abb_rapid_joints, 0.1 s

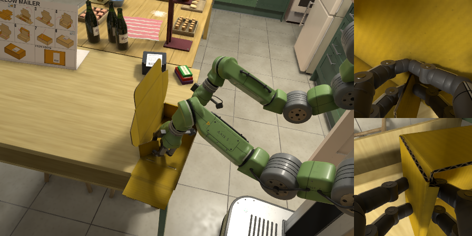R joints -2 -15 48 80 50 -108 -49, 552 -115 823, 40 28 -87, -3 95 30, 5, tips 19 -10 142, 18 10 142, -18 13 144, -18 -7 142. L joints -15 -4 49 62 28 -103 -5, 595 76 799, 38 -2 -92, -57 78 -26, 0, tips 18 0 142, 18 -9 144, -18 -8 146, -18 6 146. Torso joints 650. Base. Camera 401 627 1538, 18 -69 -70, -94 -33 9
T_ROB_R: MoveAbsJ [-1.8,-14.9,48.1,80.4,50.0,-107.6,-48.5], vmax, fine, tool0;
T_ROB_R: g_MoveTo 4.6;
T_ROB_R: Set_thumb [18.6,-10.5,142.4];
T_ROB_R: Set_index [18.4,10.1,142.1];
T_ROB_R: Set_middle [-18.4,13.0,144.1];
T_ROB_R: Set_ring [-18.4,-7.1,142.0];
T_ROB_L: MoveAbsJ [-15.3,-3.6,49.0,61.6,27.7,-102.7,-4.7], vmax, fine, tool0;
T_ROB_L: g_MoveTo 0.0;
T_ROB_L: Set_thumb [17.8,0.3,141.8];
T_ROB_L: Set_index [18.4,-8.8,143.9];
T_ROB_L: Set_middle [-18.4,-7.9,145.7];
T_ROB_L: Set_ring [-18.4,6.3,146.0];
Set_torso [649.8];
Set_base [0.0,0.0,0.0];

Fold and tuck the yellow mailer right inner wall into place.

T_ROB_R: MoveAbsJ [-1.5,-15.3,48.5,80.9,50.5,-107.5,-48.0], vmax, fine, tool0;
T_ROB_R: g_MoveTo 0.0;
T_ROB_R: Set_thumb [18.6,-4.5,140.4];
T_ROB_R: Set_index [17.4,5.1,140.1];
T_ROB_R: Set_middle [-19.4,-7.0,133.1];
T_ROB_R: Set_ring [-19.4,1.9,138.0];
T_ROB_L: MoveAbsJ [-15.9,-4.0,49.4,61.5,27.0,-103.8,-4.4], vmax, fine, tool0;
T_ROB_L: g_MoveTo 8.5;
T_ROB_L: Set_thumb [18.8,20.3,145.8];
T_ROB_L: Set_index [18.4,-16.8,144.9];
T_ROB_L: Set_middle [-18.4,-17.9,144.7];
T_ROB_L: Set_ring [-18.4,16.3,145.0];
Set_base [0.1,-0.1,0.0];
